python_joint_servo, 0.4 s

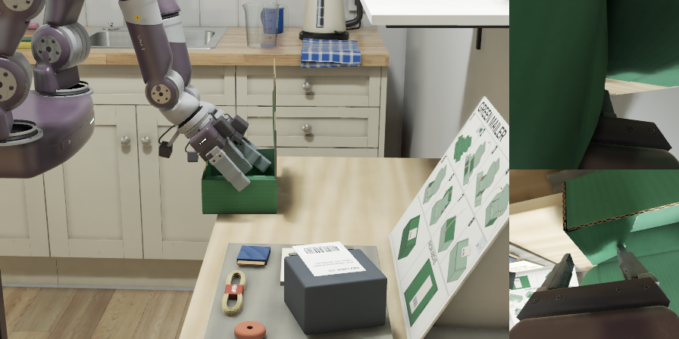R joints -15 17 36 113 18 -26 -5, 488 -103 877, 64 3 -76, -3 100 2, 80. L joints -13 13 66 88 12 -40 -3, 516 117 834, 78 -4 -62, 5 100 0, 7. Torso joints 658. Base. Camera 624 -1667 1380, -7 95 -30, 100 7 -1
right.servo_j([-0.267, 0.290, 0.635, 1.964, 0.315, -0.456, -0.087])
right.gripper.move(0.080)
left.servo_j([-0.221, 0.230, 1.160, 1.540, 0.210, -0.690, -0.054])
left.gripper.move(0.007)
torso.move(0.658)
base.move(0.000, 0.000, 0.000)

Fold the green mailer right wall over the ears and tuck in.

right.servo_j([-0.247, 0.399, 0.597, 1.887, 0.376, -0.348, -0.170])
right.gripper.move(0.066)
left.servo_j([-0.225, 0.255, 1.180, 1.521, 0.209, -0.729, -0.050])
